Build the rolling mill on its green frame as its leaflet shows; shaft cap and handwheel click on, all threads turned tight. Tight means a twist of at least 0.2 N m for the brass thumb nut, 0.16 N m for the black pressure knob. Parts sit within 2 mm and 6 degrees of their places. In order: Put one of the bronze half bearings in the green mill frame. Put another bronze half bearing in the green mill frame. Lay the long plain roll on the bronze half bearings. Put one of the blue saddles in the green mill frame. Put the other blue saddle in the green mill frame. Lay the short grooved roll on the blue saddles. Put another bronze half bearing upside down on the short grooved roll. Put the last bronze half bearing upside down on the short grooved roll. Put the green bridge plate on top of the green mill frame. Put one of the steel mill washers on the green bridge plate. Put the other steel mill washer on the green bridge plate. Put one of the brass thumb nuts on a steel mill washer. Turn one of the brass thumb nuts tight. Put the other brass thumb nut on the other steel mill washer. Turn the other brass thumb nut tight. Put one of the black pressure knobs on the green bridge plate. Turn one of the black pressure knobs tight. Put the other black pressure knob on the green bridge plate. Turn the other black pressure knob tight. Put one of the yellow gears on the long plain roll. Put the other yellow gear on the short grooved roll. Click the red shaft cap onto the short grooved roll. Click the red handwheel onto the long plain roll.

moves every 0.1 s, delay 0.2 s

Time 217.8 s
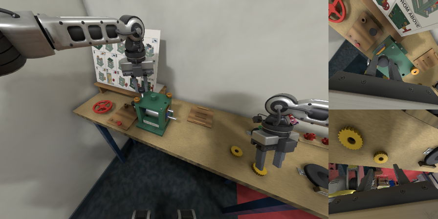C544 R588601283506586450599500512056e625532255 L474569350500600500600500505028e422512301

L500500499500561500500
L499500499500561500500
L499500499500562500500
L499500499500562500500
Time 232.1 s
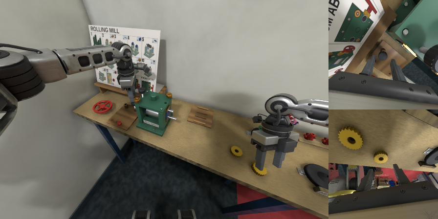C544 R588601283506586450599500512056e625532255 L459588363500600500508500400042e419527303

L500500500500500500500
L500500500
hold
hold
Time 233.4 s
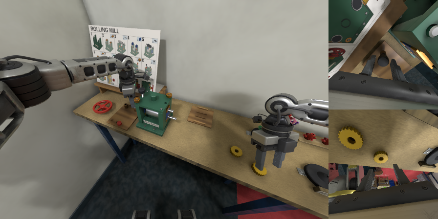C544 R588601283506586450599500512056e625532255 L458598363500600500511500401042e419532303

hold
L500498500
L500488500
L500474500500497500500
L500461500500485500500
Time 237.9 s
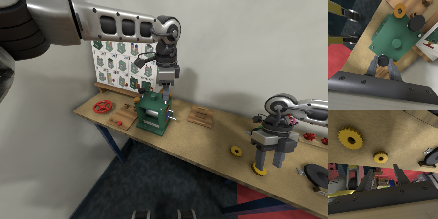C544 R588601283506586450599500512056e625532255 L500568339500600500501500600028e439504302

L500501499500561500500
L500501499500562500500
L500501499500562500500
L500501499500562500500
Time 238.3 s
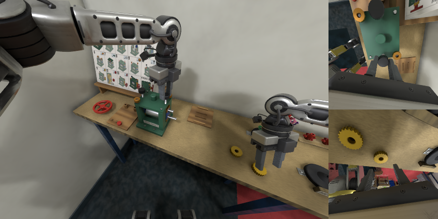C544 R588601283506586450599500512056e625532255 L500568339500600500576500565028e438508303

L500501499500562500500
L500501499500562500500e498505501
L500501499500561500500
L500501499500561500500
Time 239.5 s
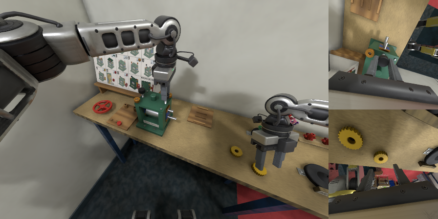C544 R588601283506586450599500512056e625532255 L500568339500600500460500409028e436516305

L499501499500561500500
L499501500500561500500
L499501500500561500500e499502500
L500501500500561500500
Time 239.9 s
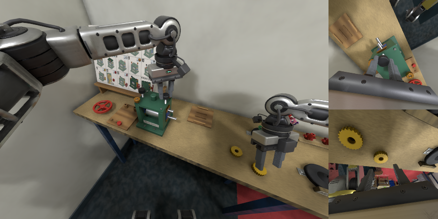C544 R587601283506586450599500512056e625532255 L500568339500600500403500475028e436519305

L500501500500557500510
L500501500500537500509
L500500500500510500500
L500499500500478500500
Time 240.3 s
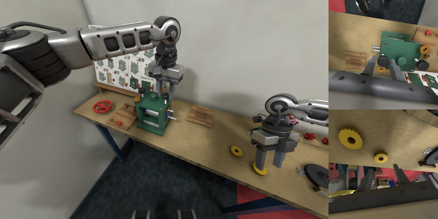C544 R588601283506586450599500512056e625532255 L500569339500600500416500554038e437520305

L500499500500453500500
L500500500500442500500
L500500500500440500500
L500500500500440500500e500493499
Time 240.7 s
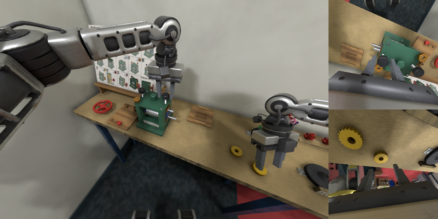C544 R588601283506586450599500512056e625532255 L500568339500600500402500517037e437519305

L500500500500440500500
L500500500500440500500
L500500500500439500500
L500500500500439500500
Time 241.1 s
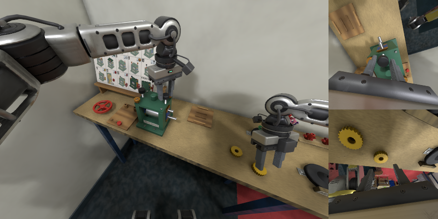C544 R588601283506586450599500512056e625532255 L500569339500600500424500435037e436517305

L500500499500440500500
L500500500500440500500
L500500500500440500500
L500500500500440500500
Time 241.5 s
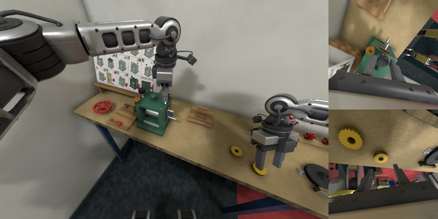C544 R588601283506586450599500512056e625532255 L500569339500600500502500400037e437516305

L500500500500440500500e501491498
L500500500500440500500
L500499500500440500500
L500500500500440500500
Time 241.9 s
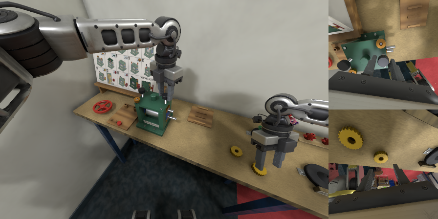C544 R588601283506586450599500512056e625532255 L500569339500600500578500438037e437513304

L500500500500440500500
L500500500500440500500
L500500500500440500500
L500500500500440500500
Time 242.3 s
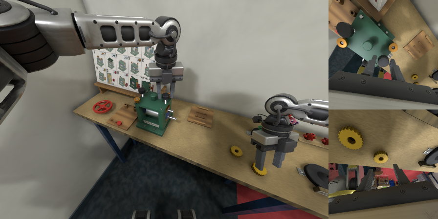C544 R588601283506586450599500512056e625532255 L500569339500600500598500521037e437510303

L500500500500440500500
L500500500500440500500e504488496
L500500500500443500500
L500500500500458500500
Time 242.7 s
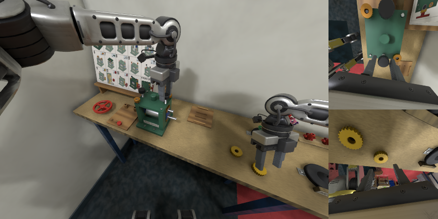C544 R588601283506586450599500512056e625532255 L500569339500600500547500588037e438508303

L500500500500476500481
L500500500500490500500
L500500499500497500500
hold
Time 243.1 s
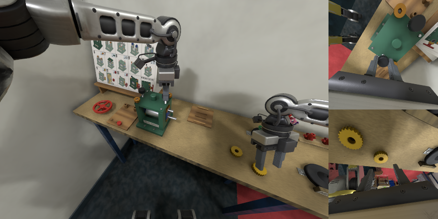C544 R588601283506586450599500512056e625532255 L500569339500600500496500600028e439504301

L500500500499504500500
L500500500500525500500
L500500499500548500500
L500500499500559500500
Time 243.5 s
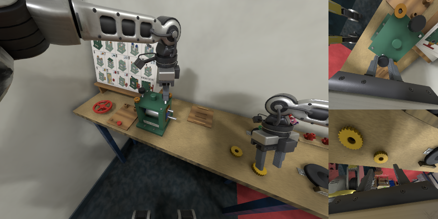C544 R588601283506586450599500512056e625532255 L500569339500600500500500600028e439504301

L500500499500561500500
L500500499500562500500
L500500499500562500500
L500500499500562500500
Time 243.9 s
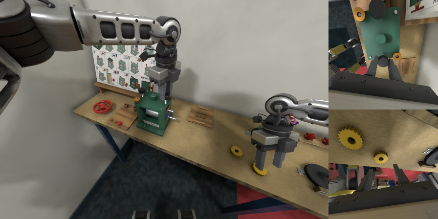C544 R588601283506586450599500512056e625532255 L500569339500600500575500566028e438507303

L500500499500561500500
L500500499500561500500
L500500499500562500500
L499500499500562500500
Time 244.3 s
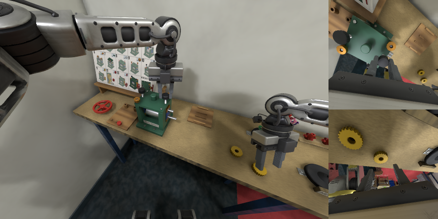C544 R588601283506586450599500512056e625532255 L500569339500600500598500482028e437511304

L499500499500561500500
L499500499500561500500
L499500499500562500500
L499500499500562500500e499501500
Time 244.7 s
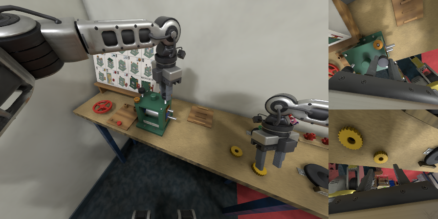C544 R587601283506586450599500512056e625532255 L500569339500600500547500412028e437514304

L499500499500561500500
L499500500500561500500
L499500500500561500500
L499500500500561500500
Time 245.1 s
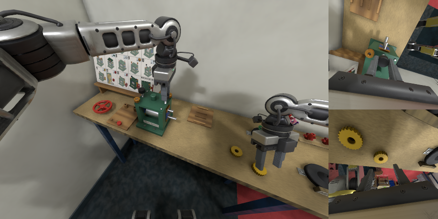C544 R587601283506586450599500512056e625532255 L500569339500600500460500408028e437516305

L499500500500562500500
L499500500500562500500
L499500500500561500500
L499500500500561500500
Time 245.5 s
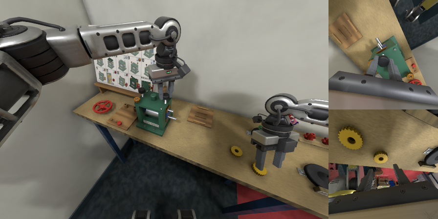C544 R587601283506586450599500512056e625532255 L500569339500600500403500475028e437518305

L500500500500557500510
L500500500500537500509
hold
hold
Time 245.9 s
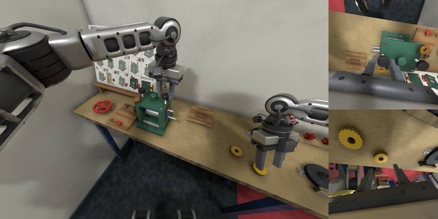C544 R588601283506586450599500512056e625532255 L500569339500600500416500554038e436520306

L500500500500500500500
hold
hold
L500500500500475500500
L500500500500451500500
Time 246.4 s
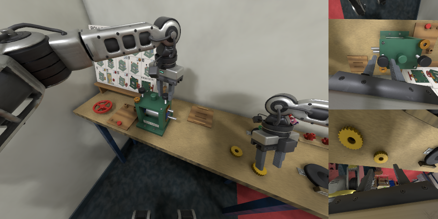C544 R588601283506586450599500512056e625532255 L500569339500600500419500559037e436520306

L500500500500441500500
L500500500500440500500e500493499
L500500500500440500500
L500500500500440500500
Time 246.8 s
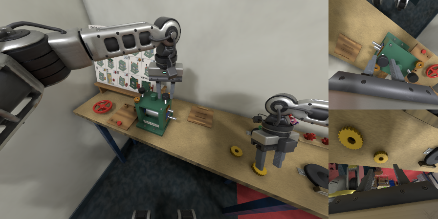C544 R588601283506586450599500512056e625532255 L500569339500600500400500496037e436520305

L501500500500440500500
L500499500500440500500
L500500500500440500500
L500500500500439500500
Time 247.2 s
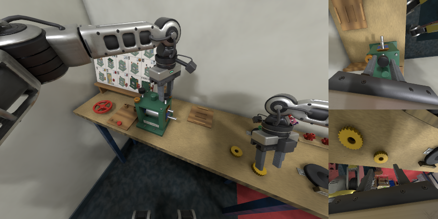C544 R588601283506586450599500512056e625532255 L500569339500600500440500420037e437517305

L500500500500439500500
L500500500500440500500
L500500500500440500500
L500500500500440500500e501491498
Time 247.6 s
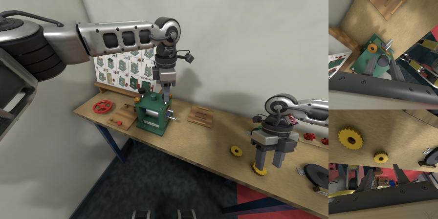C544 R588601283506586450599500512056e625532255 L500569339500600500524500403037e437516305

L500500500500440500500
L500500499500440500500
L500500499500440500500
L500500500500440500500
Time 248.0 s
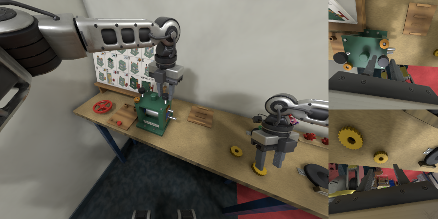C544 R588601283506586450599500512056e625532255 L500569339500600500590500456037e437513304

L500499501500440500500
L500500500500440500500
L500500500500440500500
L500500500499440500500
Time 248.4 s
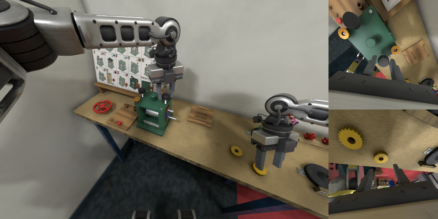C544 R588601283506586450599500512056e625532255 L500569339500600500591500541037e437510303

L500500500499440500500
L500500500500443500500e505489497
L500500500500458500500
L500500500500476500481
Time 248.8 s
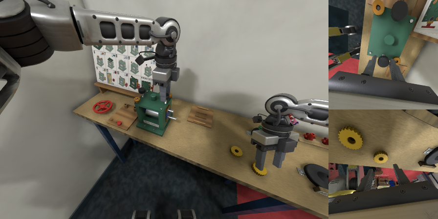C544 R588601283506586450599500512056e625532255 L500569339500600500526500596037e438507303

L500500500500490500500
hold
hold
L500500500500504500500
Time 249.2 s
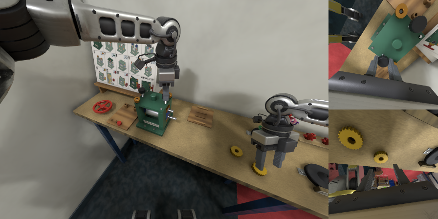C544 R588601283506586450599500512056e625532255 L500569339500600500495500600028e439504302

L500500500500525500500
L500500499500548500500
L500500499500559500500
L500500499500561500500
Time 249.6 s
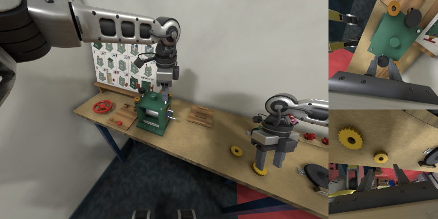C544 R588601283506586450599500512056e625532255 L500569339500600500519500598028e439505302

L500500499500561500500
L500500499500561500500
L500500499500562500500
L500500499500562500500
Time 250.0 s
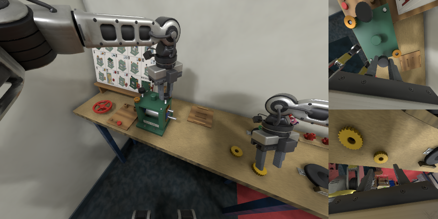C544 R588601283506586450599500512056e625532255 L500569339500600500588500547028e437509303

L500500499500561500500
L500500499500561500500
L499500499500562500500
L499500499500562500500
